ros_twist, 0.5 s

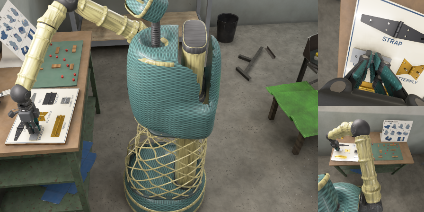R 635 266 45, 0 0 -100, 7 -100 0, 9. Base. Camera -41 1354 1208, 4 -74 -67, -100 -5 0

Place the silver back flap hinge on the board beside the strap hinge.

twist: {linear: {x: 0.000, y: 0.000, z: -0.016}, angular: {x: 0.00, y: 0.00, z: 0.00}}
gripper: {position: 0.000}
cmd_vel: {linear: {x: 0.000, y: 0.000}, angular: {z: 0.000}}
